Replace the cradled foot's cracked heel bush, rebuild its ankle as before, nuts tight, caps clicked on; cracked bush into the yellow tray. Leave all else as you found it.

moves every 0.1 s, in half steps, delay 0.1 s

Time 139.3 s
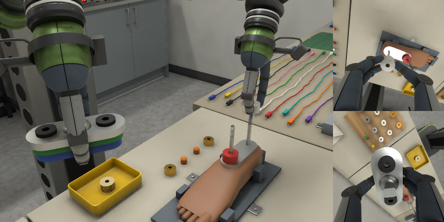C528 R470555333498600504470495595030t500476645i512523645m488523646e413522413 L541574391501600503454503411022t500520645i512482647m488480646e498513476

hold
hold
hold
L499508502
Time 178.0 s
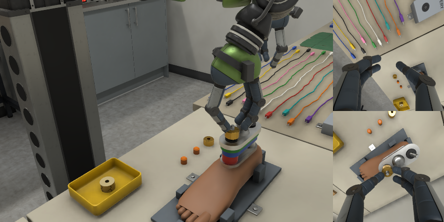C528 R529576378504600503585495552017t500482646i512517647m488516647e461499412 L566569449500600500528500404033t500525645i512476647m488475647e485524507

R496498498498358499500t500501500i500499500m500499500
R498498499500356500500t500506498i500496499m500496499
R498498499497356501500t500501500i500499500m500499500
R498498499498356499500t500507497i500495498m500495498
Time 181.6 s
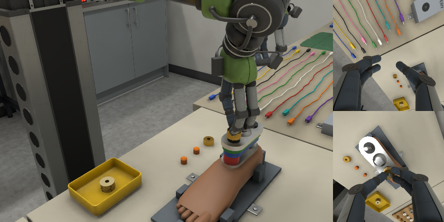C528 R530577379502600492507492401009t500489644i512514646m488516647e454501404 L565569449500600499528500404033t500525645i512476647m488475647e485524507

R495516502504646502500t500498501i500513505
R494516499502644501500i500495498m500496498
R494514499502644501500t500496502i500490497
R496514500500644500500t500495502i500490496m500495498
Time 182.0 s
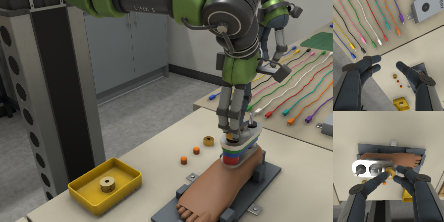C528 R530577379496600495431493428013t500490644i512522650m488517647e443510409 L565569449500600500528500404033t500525645i512476647m488475647e485524507

R496514500500644500500t500494503m500494499
R496512498500638500500t500490503i500499499m500496499
R497504501499604497500t500489504m500495499
R496494503500558496500t500487504i500501500
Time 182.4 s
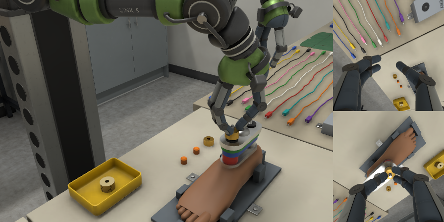C528 R530577378494600500400494501010t500489644i512515647m488517647e437515414 L565569448500600500528500404033t500525645i512476647m488475647e485524507

R495492504499488497500t500487504m500497499
R495494504500428500500t500489503
R496494503500386500500t500501499m500498499
R496496503500366500500t500505498m500499499
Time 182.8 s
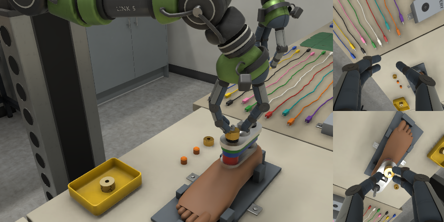C528 R530577379495600499400495492022t500476648i512516647m488514646e437515413 L566569448500600500528500404033t500525645i512476647m488475647e485524507

R496498503501358498500m500502500
R498498504501356498500t500503499m500503501
R499498502503356499500
R499498502503356499500
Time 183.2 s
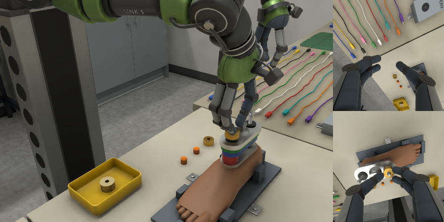C528 R529577379497600495437494422017t500481646i512516647m488516646e445509407 L565569448500600500528500404033t500525645i512476647m488475647e485524507

R497498501502356501500t500501500
R495498502502356501500
R494496504502358501500
R494496504502358501500
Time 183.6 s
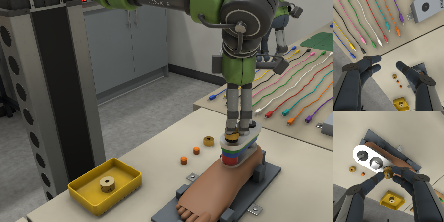C528 R530577379501600495516495401017t500482646i512516647m488516647e458497402 L566569448500600500528500404033t500525645i512476647m488475647e485524507

R493496501502358501500
R493496501502356501500
R493496501501356503500
R495496502499356502500
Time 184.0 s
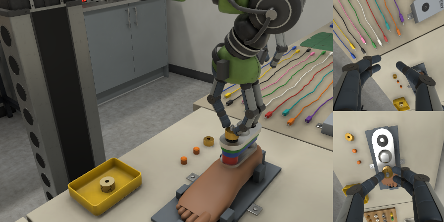C528 R529577378504600497584495445017t500482646i512516647m488516647e469486403 L565569448500600500528500404033t500525645i512476647m488475647e485524507

R496496500500356500500
R494498499500358500500
R492496498499390502500
R491496500499436502500
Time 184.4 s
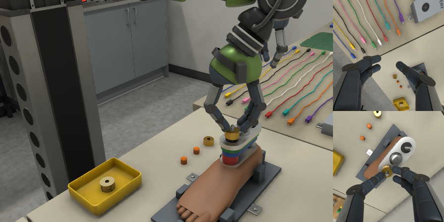C528 R529577378505600502597495525017t500482646i512516647m488516647e465494409 L566570449500600500528500404033t500525645i512476647m488475647e485524507

R494498499497474501500
R497500501
R497500501
hold
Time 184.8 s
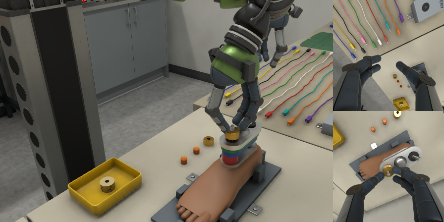C528 R529577378504600501590496543017t500482646i512516647m488516647e463495411 L565569448500600500528500404033t500525645i512476647m488475647e485524507

hold
R497498501500454500500
R498498499503408499500
R498498499502372501500
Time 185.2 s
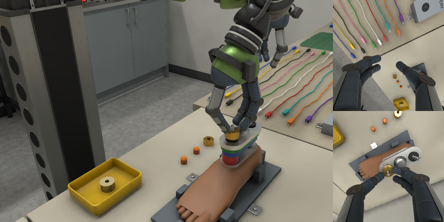C528 R529576378504600502585496553017t500482646i512516647m488516647e461499412 L566570448500600500528500404033t500525645i512476647m488475647e485524507

R496498498500360500500t500501500i500499500m500499500
R498498499498356499500t500505498i500496499m500496499
R498498499498356499500t500501500i500499500m500499500
R498498499498356499500t500505499i500496499m500496499
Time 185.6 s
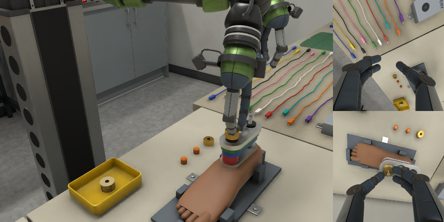C528 R530577378501600505520495598012t500485645i512514646m488515646e448509417 L565569449500600500528500404033t500525645i512476647m488475647e485524507

R498498499498358499500t500499501i500501500m500500501
R498500499498358499500
R500500500499364497500i500501500m500501500
R501506498501404498500
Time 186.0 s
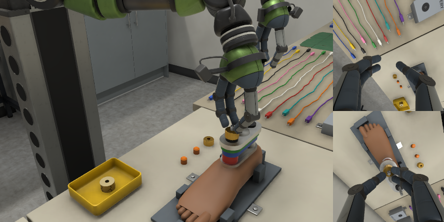C528 R530577378496600504441494581012t500485645i512515646m488514647e438515418 L565569448500600500528500404033t500525645i512476647m488475647e485524507

R498512499500448500500
R498514499
R496516498501502503500
R495516497502544501500i500499501
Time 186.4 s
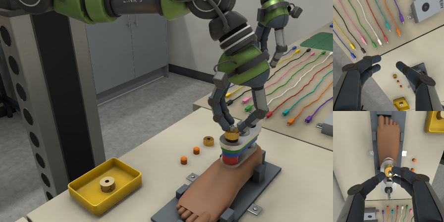C528 R530577379495600503418495558013t500485646i512515645m488515646e438515417 L565569449500600499528500404033t500525645i512476647m488475647e485524507

R493514496502588501500
R493514496500622500500i500500502m500499500
R494514499500638500500i500501503
R494514499498644499500
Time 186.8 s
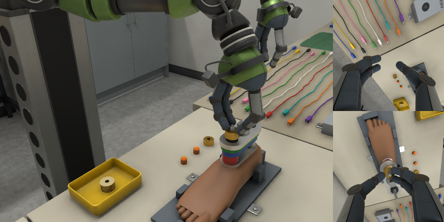C528 R530577378497600506454493588013t500484646i512513645m488515646e443512417 L565569448500600500528500404033t500525645i512476647m488475647e485524507

R496514500497646501500i500502504
R496514500497648501500i500504504
R496514500497648501500t500502499
R496514500497648501500i500506504
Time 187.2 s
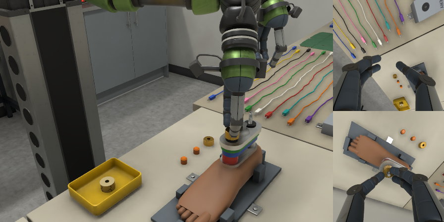C528 R529577378503600507534492594013t500482646i512511645m488514646e454505415 L565569449500600500528500404033t500525645i512476647m488475647e485524507

R495514502496646503500i500508505
R493514501498646504500t500504499i500509505
R492514503498646504500t500505499i500511506
R494514504499646502500t500506499i500513506
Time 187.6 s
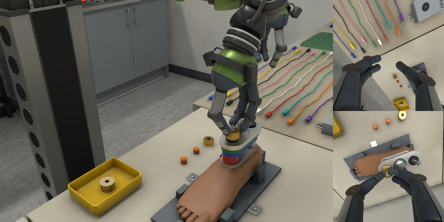C528 R529577378507600503593492537013t500481646i512509644m488514646e465493409 L565569448500600500528500404033t500525645i512476647m488475647e485524507

R494514504499646502500t500507498i500514506
R495514506501646503500i500516506
R495514506501646503500t500508498i500517506
R495514509501646503500t500508499i500518507
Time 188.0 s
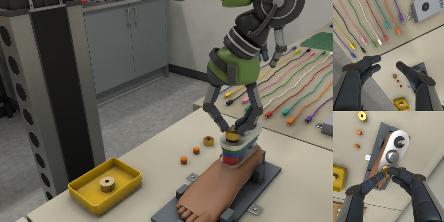C528 R529577378507600497590492456012t500482645i512509645m488514646e469485402 L565569448500600500528500404033t500525645i512476647m488475647e485524507

R495516509501646503500i500518506
R495516509502646501500t500507499i500516506
R495514504502646501500i500501500
R496514503502646501500i500491496
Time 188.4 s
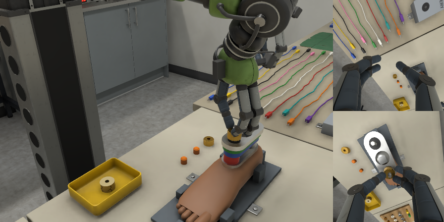C528 R530578379502600493527492404018t500487645i512526651m488516646e457498402 L565569449500600500528500404033t500525645i512476647m488475647e485524507

R497514501502646501500t500503500i500489496
R496514500503646499500t500502500i500492497m500496500
R496514500503644499500
R494514499503644499500t500501499m500495500
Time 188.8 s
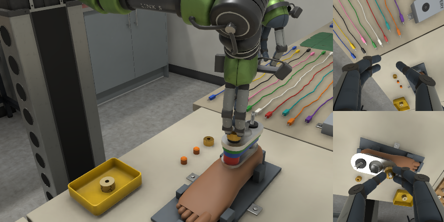C528 R530578379497600494447493416012t500487645i512516647m488517646e446508407 L565569449500600500528500404033t500525645i512476647m488475647e485524507

R494514499501644498500t500501500
R495514497500644500500m500495500
R496512498499638497500t500498500i500500499m500496500
R498504499500604496500i500501499
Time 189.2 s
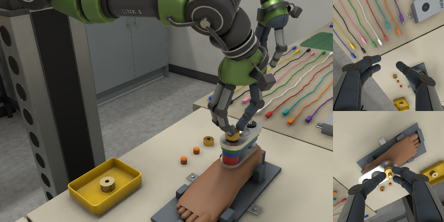C528 R530578379493600499402493482012t500486645i512515647m488517647e438514413 L565569449500600500528500404033t500525645i512476647m488475647e485524507

R497494501498560495500t500497500
R497492501
R497492501t500498500
Ri500500501
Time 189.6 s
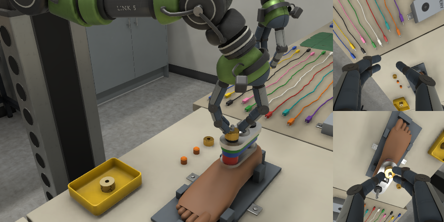C528 R530577378495600501402495517016t500484645i512516646m488517648e436516415 L566570448500600500528500404033t500525645i512476647m488475647e485524507

hold
hold
Rm500498499
Rm500502500
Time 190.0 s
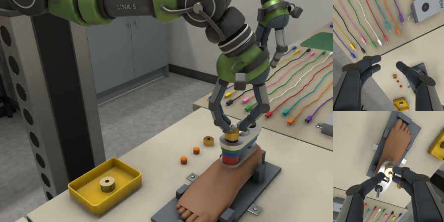C528 R530577378495600500402495518015t500483645i512517647m488514647e436516416 L565569449500600500528500404033t500525645i512476647m488475647e485524507

R497500501500472500500m500503500
R496500503500430500500
R496500503500390500500
R498498504503368499500
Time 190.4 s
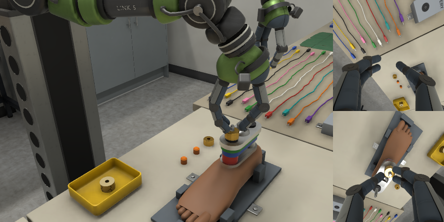C528 R530577379495600499400495495016t500483645i512517647m488516647e437515414 L566569448500600500528500404033t500525645i512476647m488475647e485524507

R499496502503360499500
R499498502503356499500
R497498501501356498500
R496498503503356499500
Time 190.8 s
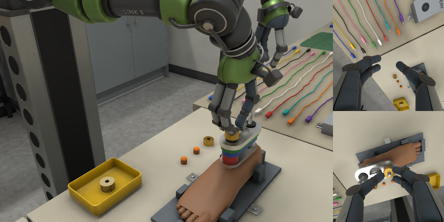C528 R529577379496600496434494425016t500483645i512517647m488516647e445509407 L565569448500600500528500404033t500525645i512476647m488475647e485524507

R496496503503356499500
R495496502502356501500
R495496502502356501500
R495496502502358501500
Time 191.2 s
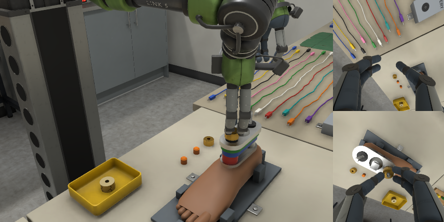C528 R529577379501600495512495401016t500483645i512517647m488516647e458498402 L565569448500600500528500404033t500525645i512476647m488475647e485524507

R495496502502358501500
R495496502502358501500
R495496502499356502500
R493496501499356502500
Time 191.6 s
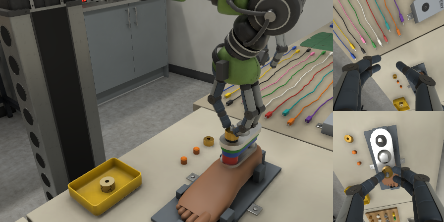C528 R529577378504600497581495442016t500483645i512517647m488516647e469486402 L566569448500600500528500404033t500525645i512476647m488475647e485524507

R493496501499356502500
R493496501499356502500
R494496499500356500500
R496498500499356502500
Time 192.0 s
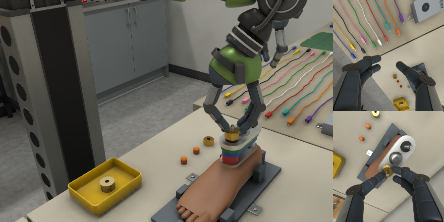C528 R529577378505600501597495522016t500483645i512517647m488516647e465494410 L566569449500600500528500404033t500525645i512476647m488475647e485524507

R496498498499356502500t500501500i500497499m500498499
R496498498499356502500t500507498i500493498m500494498
R496498498498358499500t500502499i500497499m500498499
R498498499498358499500t500508497i500493498m500493498
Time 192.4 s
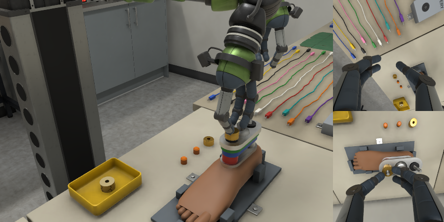C528 R529577378502600505549495587010t500486644i512513646m488513646e453505416 L566569449500600500528500404033t500525645i512476647m488475647e485524507

R498498499498358499500t500498501i500502501m500502501
R498498499498356499500t500497502
R498502499498382499500
R498510499500426500500t500498501
